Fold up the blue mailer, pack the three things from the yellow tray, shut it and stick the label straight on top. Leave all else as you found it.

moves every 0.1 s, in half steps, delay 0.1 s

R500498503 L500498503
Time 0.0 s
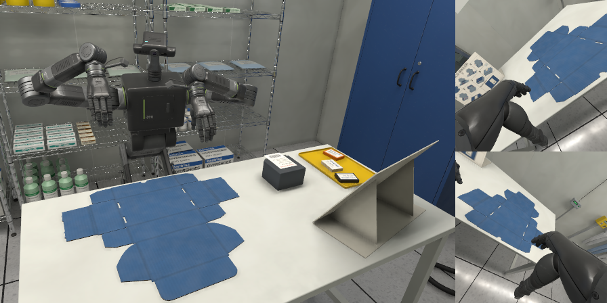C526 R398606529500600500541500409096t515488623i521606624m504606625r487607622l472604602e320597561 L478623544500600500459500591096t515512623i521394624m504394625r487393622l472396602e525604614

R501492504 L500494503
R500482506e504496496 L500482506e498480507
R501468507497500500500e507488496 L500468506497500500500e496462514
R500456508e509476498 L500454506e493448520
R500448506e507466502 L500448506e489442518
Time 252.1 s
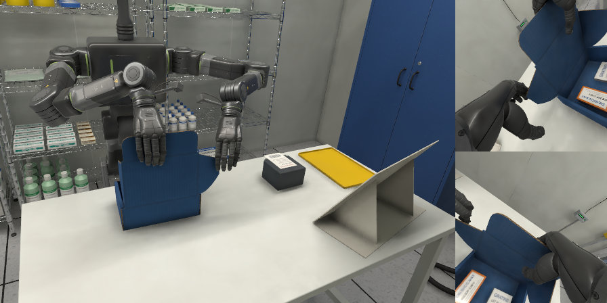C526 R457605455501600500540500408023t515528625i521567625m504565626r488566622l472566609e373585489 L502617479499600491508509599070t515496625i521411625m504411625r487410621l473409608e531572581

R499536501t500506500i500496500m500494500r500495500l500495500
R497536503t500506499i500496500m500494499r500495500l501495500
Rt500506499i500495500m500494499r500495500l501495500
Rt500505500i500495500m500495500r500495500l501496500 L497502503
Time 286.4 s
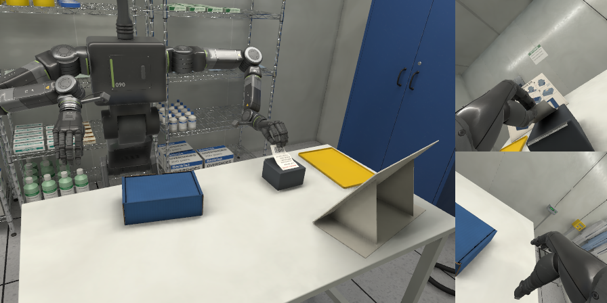C526 R395617472508597475528474408096t515488623i521601626m504606626r487607622l472601604e306592503 L556628539539558428473582551000t515459623i520448625m504448626r488454620l472451610e528571645

L517440463
L513438472
L506434486
L500444497
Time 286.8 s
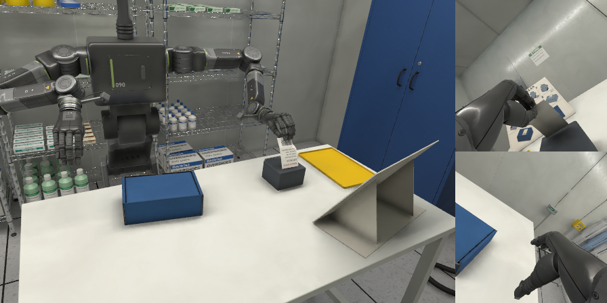C526 R395617472508597475528474408096t515488623i521601626m504606626r487607622l472601604e306592503 L559618532539558428473582551000t515459623i521448625m504448626r488452620l472451610e528571646

hold
L496490498
hold
Lt501490496m500505497r500499500
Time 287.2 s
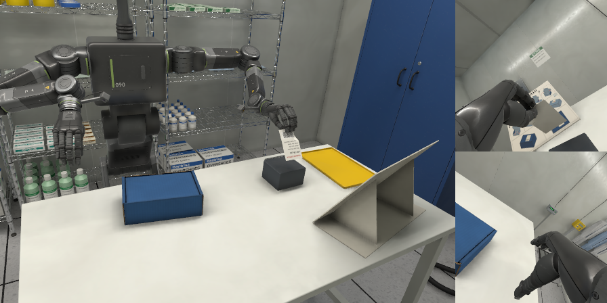C526 R395617472508597475528474408096t515488623i521601626m504606626r487607622l472601604e306592503 L560610532539558428473582551000t515459623i521448625m504448626r488452620l472451610e527570649

hold
hold
L499498499
L499498496
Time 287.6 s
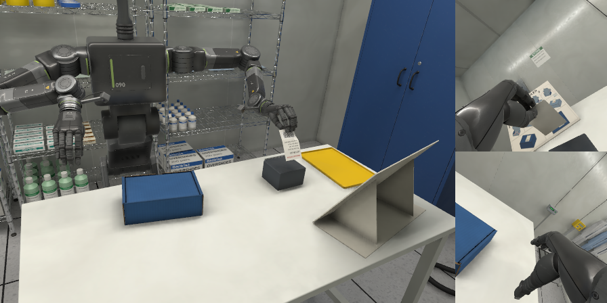C526 R395617472508597475528474408096t515488623i521601626m504606626r487607622l472601604e306592503 L560610531539557428473582551000t515459623i521448625m504449625r488452620l472451610e527570649

hold
hold
hold
L453498478499502499500
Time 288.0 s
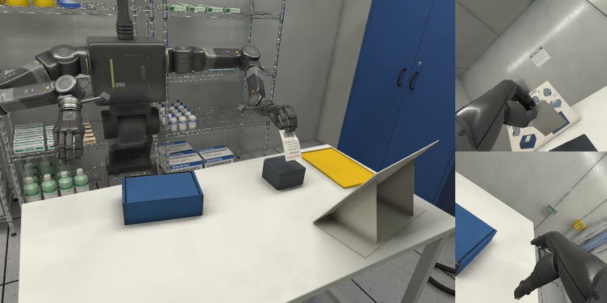C526 R395617472508597475528474408096t515488623i521601626m504606626r487607622l472601604e306592503 L560610531539557428473582551000t515459623i521448625m504449625r488451620l472451610e527570649

L407496457499504499500
L375496440497506500500
L371494439496506498500
L370496437496508498500
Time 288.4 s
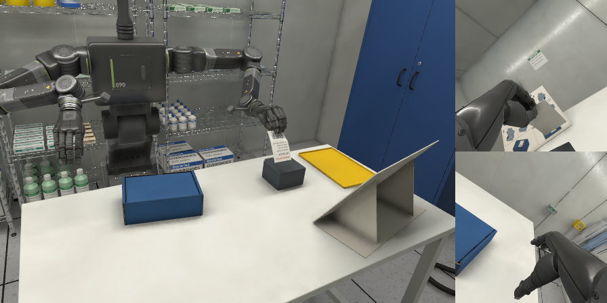C526 R395617472508597475528474408096t515488623i521601626m504606626r487607622l472601604e306592503 L546609525538556426474583550000t515459623i521448625m504449625r488451620l472451610e530571643

L367496437497508497500
L364498437496508498500
L364498437496508498500
L364502437496508498500e508536357
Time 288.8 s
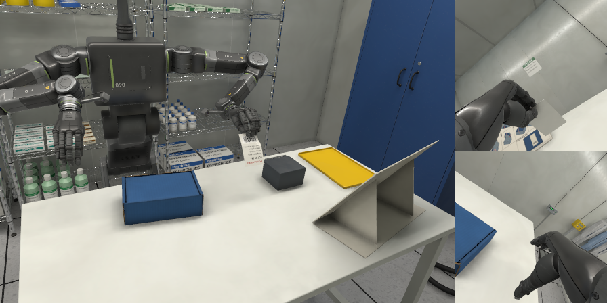C526 R395617472508597475528474408096t515488623i521601626m504606626r487607622l472601604e306592503 L520609513535554423478584549000t515459623i521448625m504449625r488451620l472451610e535574625

L366502438497508497500e494538351
L370504440496508498500e479540349
L372506443496508498500t500490497i500508497m501504498e466542355
L378508446496506498500e453544362
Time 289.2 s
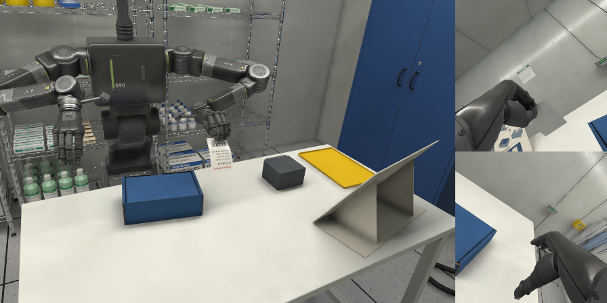C526 R395617471508597475528474408096t515488623i521601626m504606626r487607622l472601604e306593503 L494609501531551420481586548000t515459623i521448625m504449625r488451620l472451610e534582597

L385508448497506500500e441542375
L392508452497506500500e437538392
L397508455496506498500e434536403
L407508460497506497500e435532419
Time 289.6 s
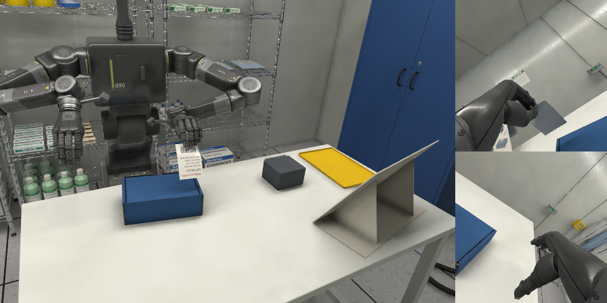C526 R395617471508597475528474408096t515488623i521601626m504606626r487607622l472601604e306593503 L473611491529550418483587547000t516459624i522448625m504448625r488451620l472451610e524590572

L417506465e440526431
L429504470497504500500e445520445
L442504477497504500500e453516457
L465500486
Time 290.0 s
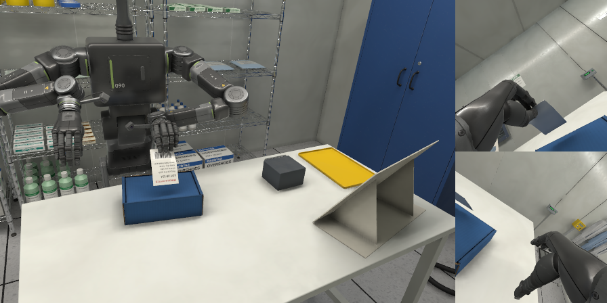C526 R395617471508597475528474407096t515488623i521601626m504606626r487607622l472601604e306593503 L453613482526548416486588546000t516459624i522448625m504448625r488451620l472451610e512595557

hold
hold
hold
hold
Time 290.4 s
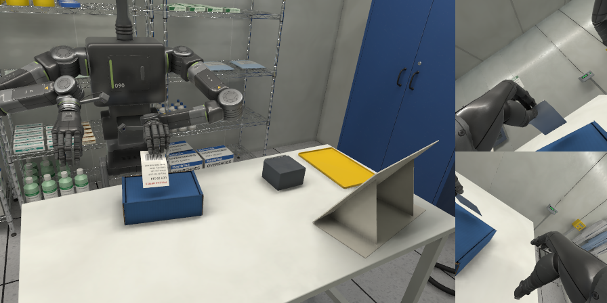C526 R395617471508597475528474407096t515488623i521601626m504606626r487607622l472601604e306593503 L449613480526547416487588545000t516459624i522448625m504448625r488451620l472451610e508596554

hold
hold
L503498506
hold
hold
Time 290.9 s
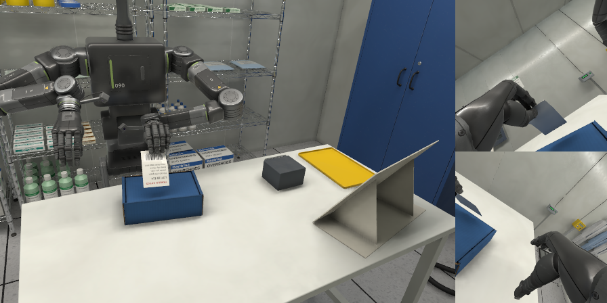C526 R395617471508597475528474407096t515488623i521601626m504606626r487607622l472601604e306593503 L449613480526547416487588545000t516459624i522448625m504448625r488451620l472451610e508596554

hold
R524502500504480507500 L503510500
R547506498509458513500 L504522496
R564510496513444518500 L506530492
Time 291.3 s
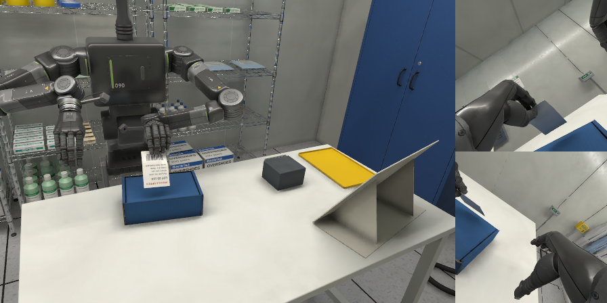C526 R397618471507597478536477410096t515488623i521601626m504606626r487607622l472601604e307593502 L449614480526547416487588545000t516459624i522448625m504448625r488451620l472451610e508597555

R567510493515442519500 L506530492
R570510491515442519500 L504528496e496508501
R573510488515440519500 L501530504e496510501
R574510489515440519500 L496532517e496516504
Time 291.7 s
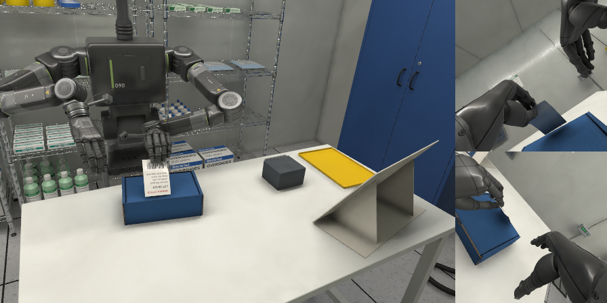C526 R410620470500599490570492429096t515488623i521601626m504606626r487607622l472601604e314592497 L450620479525547416487588545000t516459624i522448625m504448625r488451620l472451610e507600555

R575510491515442519500 L493536528e494524508
R573512494513444518500 L493536531504500502500e495522510
R570514496512446516500 L493540531508500503500e495522510
R562518500511452515500 L495544524511500503500e497520508
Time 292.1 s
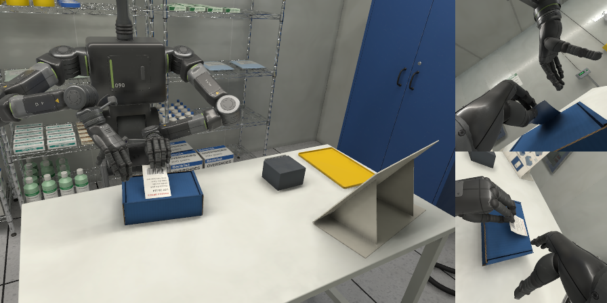C526 R424623468490599498592509461096t515488623i521601626m504606626r487607622l472601604e329590491 L449628483525549416486587547000t516459624i522448625m504448625r488451620l472451610e506603557

R557516500509458513500 L496544520513500505500e497518508
R548514502508464512500 L497528511
R540512502507470510500 L498512507504500502500
R524506503503482506500
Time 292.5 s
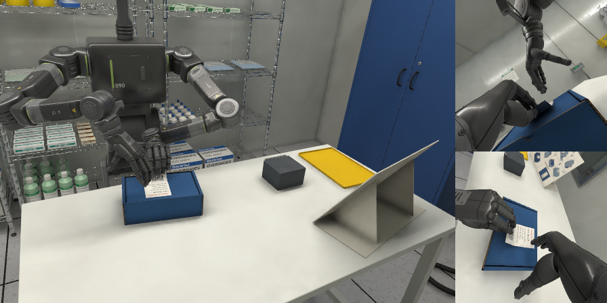C526 R434627467481598501598519489096t515488623i521601626m504606626r487607622l472601604e345589487 L448635486524554420484584552000t516459624i522448625m504448625r488451621l472451610e506607558

hold
hold
R500498503500500500500
R500498503
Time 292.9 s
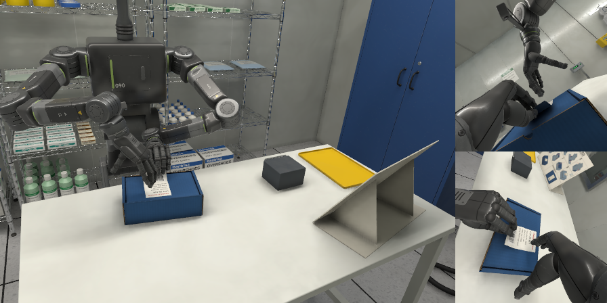C526 R436627467479598500598521494096t515488623i521601626m504606626r487607622l472601604e349589487 L448636486524555420484584553000t516459624i522448625m504448625r488451621l472451610e505607558

Lt501490496
R507506505 L501498504500502500500t502480491i498513495m500507496r500501500
R519524509 L504498507500506500500t504467482i497520490m500511494r500503499
R525534513 L505498509t505464479i498522488m501512493
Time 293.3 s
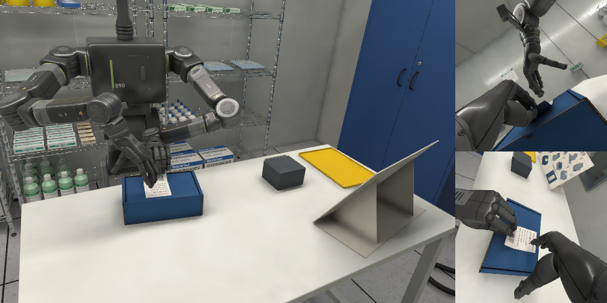C526 R436628467479598501598521494096t515488623i521601626m504606626r487607622l472601604e350589487 L448636486524555420485584553000t516459624i521448625m504448625r488451621l472451610e506607558

R519532509 Li498523488r501504498
R510522505
R503516503 Li498523488m499513492
R500512503 Lm498514492r500503499
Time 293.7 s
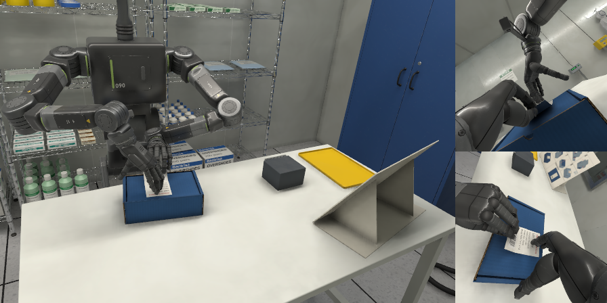C526 R440634469479598501598521494096t515488623i521601626m504606626r487607622l472601604e353592488 L449635487522555419486584553000t516458623i521449625m507449625r488452620l472451610e507606559

R499510501
R499510501 L501498501500500500500t503481492i499512495m502507497r500501499
Rm500501500 L501494499t501500500i500499500m503500500r501500500
Lt501500500m503499500r500499500l500499500
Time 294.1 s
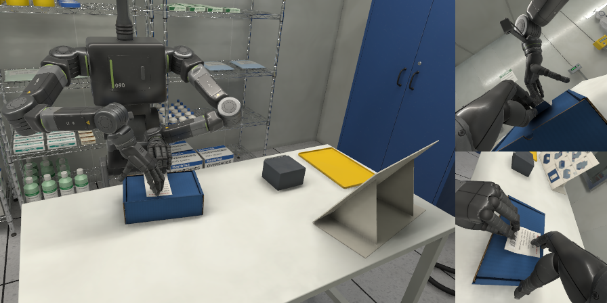C526 R441635469480598500598520494096t515488623i521601626m504605625r487607622l472601604e353593488 L449635487522555419486584553000t516458623i521448625m503449625r488452620l472451610e507606559

Rm500502500 L500492497t500501500i500499500m502499500r500498500l500498500
L500492497t500499500r500499500l500499500
L502490496t500500499r500499500l500499500
Rm500503501 L498492504t500505500i500494500m500494500r500494500l500495500
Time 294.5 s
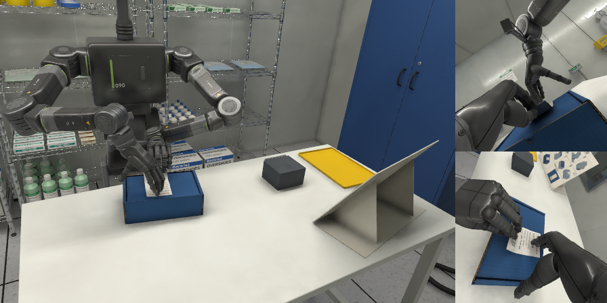C526 R441635469481598500598519494096t515488623i521601626m504605625r487607622l472601604e353593488 L449634487522555419486584553000t516460624i521447626m505447625r488451620l472450610e508605559

L493492520t500513500i500486499m500488500r500489500l500483500
Rm500504501 L488490538t500508501i500493500m499494500r500491501l500489500
Rm500504500 L488488552t500509500i500493500m499493500r500489501l500490500e504504507
L503486551510506499500t499504500l500495500e526482517
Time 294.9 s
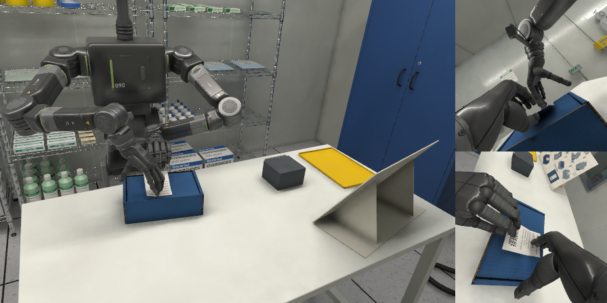C526 R441635469481598500598519494096t515488623i521601626m504605626r487607622l472601604e352593488 L447633491522555419486584553017t516470624i521437625m505438625r488441621l472437610e508606560

Rm500504500 L534484537531516499500t499508500i500492500m499491500r500489500l501491500e563442537
Rm500504500 L560484521547524498500t500509500i500491500m500490500r500489500l501490500e592406560
L572484513555530498500t500507500m500492500l500492499e595380575
L569490499558530499500m500496500e580372573
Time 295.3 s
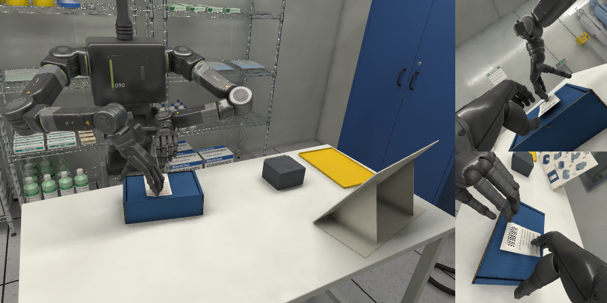C526 R441635469481598500598519494096t515488623i521601626m504606625r487607622l472601604e352593488 L454631498514571431494570571036t515479624i521428625m504428625r488427621l473426610e518597566

L566496481561530499500e555372558
L556504460559530500500l500499500e524386527
Rm500506499 L545510448558530501500e499392493
Re504494502 L535512444554528503500e478390464
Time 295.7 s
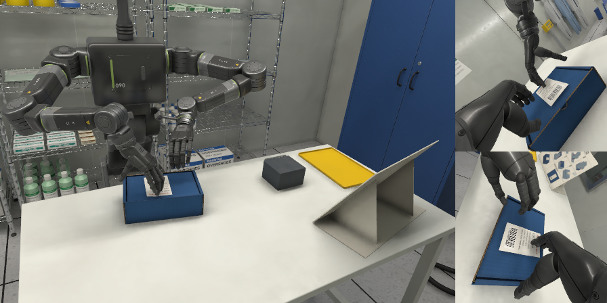C526 R441635469481598500598519494096t515488623i521601626m504605626r487607622l472601604e352593488 L466632494504592462512538592040t515481624i521426625m504426625r488425621l472423609e529573577

L527512446550526501500e453382437
L522512456541522501500e437386430
L517504463533516500500e436410439
Rm499507500 L514500471524510500500e447442454
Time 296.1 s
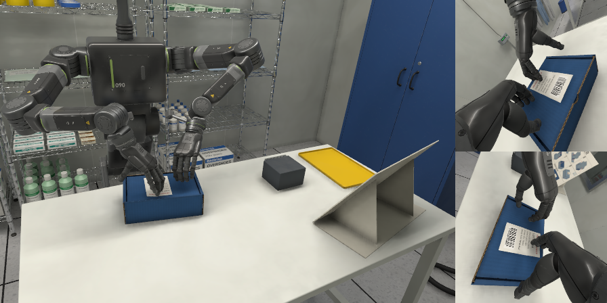C526 R441635469481598500598519494096t515488623i521601626m504605625r487607622l472601604e352593488 L471635485500600492528508596040t515481624i521426625m504426625r488425621l472423609e522551567

L508500485514506501500e470474473
hold
L500500503
hold
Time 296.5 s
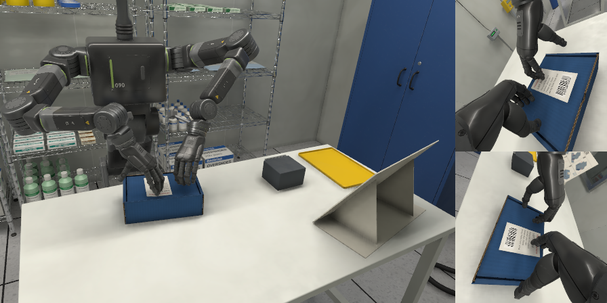C526 R441635469481598500598519494096t515488623i521601626m504606625r487607622l472601604e352593488 L473635482500600500531500595040t515481624i521426625m504426625r488425621l472423609e515544561

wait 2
Rm499507499
L499500501
hold
L499498501
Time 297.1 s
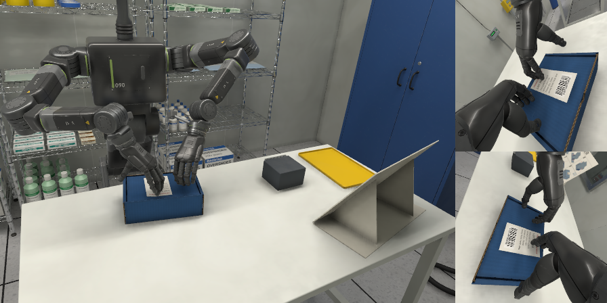C526 R441635469481598500598519494096t515488623i521601626m504606625r487607622l472601604e352593488 L473636483500600500531500595040t515481624i521426625m504426625r488425621l472423609e515544561

Rm499507499
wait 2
L512504513500494500500e516512515
Rm499508499 L531512534500486500500e543534542
L535520538500486500500e549544548
L524524524e534542531
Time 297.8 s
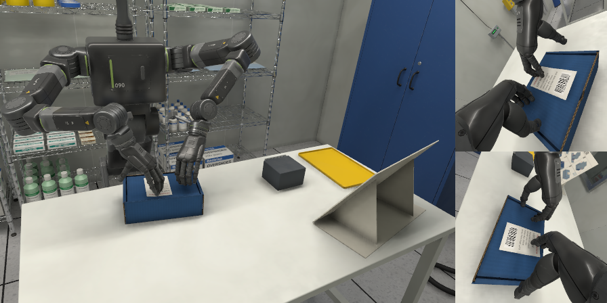C526 R440635469481598500598519495096t515488623i521601626m504607625r487607622l472601604e352593488 L475637485500600501528499596040t515481624i521426625m504426625r488425621l472423609e518546564

R510508505498500504500 L507518507
R525508507496500504500m500507499 L503518503
R542508508493500504500 L501516501500500500500t500501501
R549508509493500504500m501505499 Lt500501501
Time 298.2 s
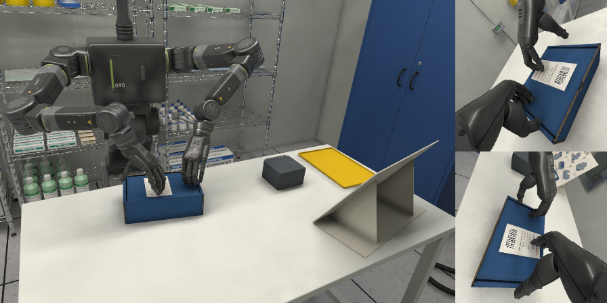C526 R442635470481598498598519494096t515488623i521601626m503608625r487607622l472601604e354593488 L477638488500600500524500597039t515480623i521426625m504426625r488425621l472423609e522551567

R527508506494498505500 Lt501501502
R489508497
R457508488m501504500
R443508482e452496498 Lt500503501
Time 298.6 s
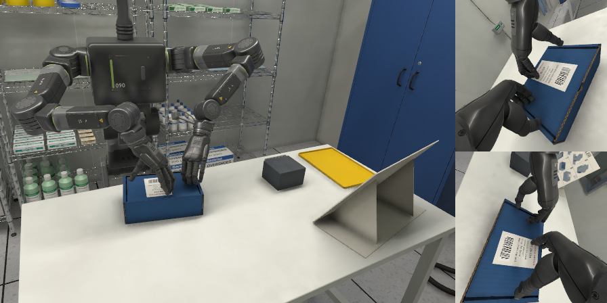C526 R447635470480598494598519494096t515488623i521601626m504611624r487607622l472601604e358593488 L477638488500600500524500597038t515479624i521426625m504426625r488425621l472423609e522551567

R441508480m500494502
R440506479m500491503
R449508509m499489503
R457508550m499487503 Lt500503500
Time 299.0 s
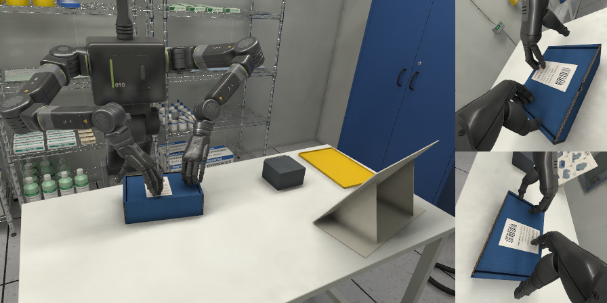C526 R439635467481598494598519494096t515488623i521601626m505617623r487607622l472601604e349592488 L477638488500600500524500597039t515480625i521426625m504426625r488425621l472423609e522551567

R483508567m500487503
R515508552m501490502 L504518504t500503500
R543506529m502494502
R554506521m502498501 Lt501503501
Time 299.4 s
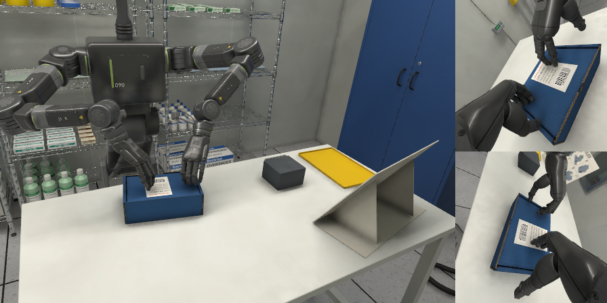C526 R433636475481598494598519493096t515488623i521601626m503604626r487607622l472601604e344594489 L477638488500600500524500597040t514480624i521426625m504426625r488425621l472423609e522551567

R556506520m502504500
R556506517m501508500 Lt501503501
R540506526m501511499
R514506539m501513499
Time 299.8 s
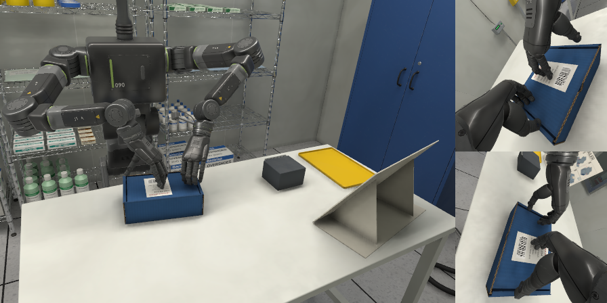C526 R444636479480598494598520494095t515488623i521601626m504595626r487607622l472602604e354594489 L477638488500600500524500597039t515480624i521426625m504426625r488425621l472423609e522551567

R492508551m501513499e489502499 Lt501504501
R482508554m501511499
R471508540
R460508515
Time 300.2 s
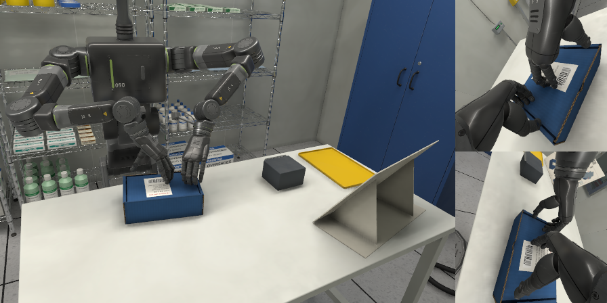C526 R445636486480598494598519493096t515488623i521601626m503608625r487607622l472602604e354594489 L477638487500600500524500597040t515480624i521426625m504426625r488425621l472423609e522551567

R448506493m502498500
R441506486m501493502
R440506484m500491502
R441504483m499490503 Lt500505501
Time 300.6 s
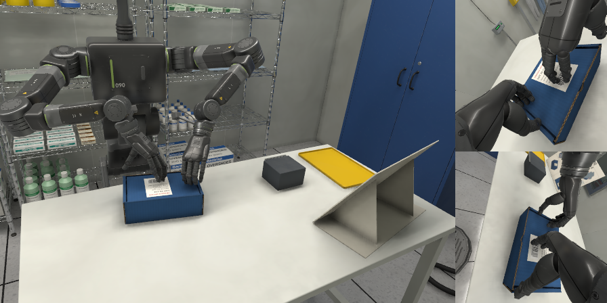C526 R437636488480598494598519494096t515488623i521601626m506616623r487607622l472602604e346595489 L477638488500600500524500597039t516480624i521426625m504426625r488425621l472423609e522551567

R454492488m499489503
R473472492m499490502
R488444492 L504504504e508510509
R484422485m499501500 L504480504t501505501i500499500m500499500e512508516
